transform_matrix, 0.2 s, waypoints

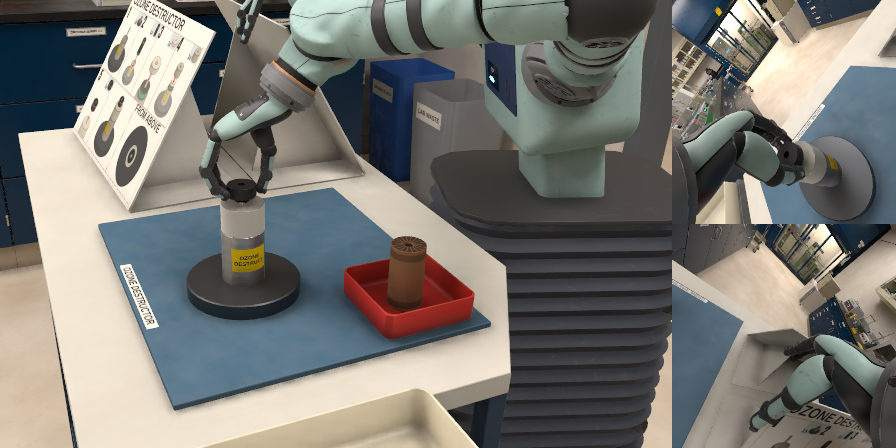R 468 31 1113, 0 0 -100, 100 0 0, 81, tips 13 -10 103, 18 89 104, 3 90 105. L 508 359 1008, -1 0 -100, -97 -23 1, 31, tips 12 -16 105, 18 -60 105, 3 -60 106. Base. Camera 456 1152 1341, -7 -90 -43, -100 6 3
right matrix: 0.000 1.000 -0.002 0.468 1.000 0.000 -0.002 0.031 -0.002 -0.002 -1.000 1.113; gripper: 0.081; thumb: 0.013 -0.010 0.103; index: 0.018 0.089 0.104; middle: 0.003 0.090 0.105
left matrix: 0.227 -0.974 -0.005 0.508 -0.974 -0.227 -0.003 0.359 0.001 0.005 -1.000 1.008; gripper: 0.031; thumb: 0.012 -0.016 0.105; index: 0.018 -0.060 0.105; middle: 0.003 -0.060 0.106
base: 0.000 0.000 0.000

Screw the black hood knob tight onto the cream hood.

right matrix: 0.000 1.000 -0.001 0.469 1.000 0.000 -0.001 0.031 -0.001 -0.001 -1.000 1.113
left matrix: 0.648 -0.762 -0.004 0.509 -0.762 -0.648 -0.005 0.359 0.001 0.006 -1.000 1.008; gripper: 0.042; thumb: 0.012 -0.011 0.105; index: 0.018 -0.065 0.105; middle: 0.003 -0.067 0.106
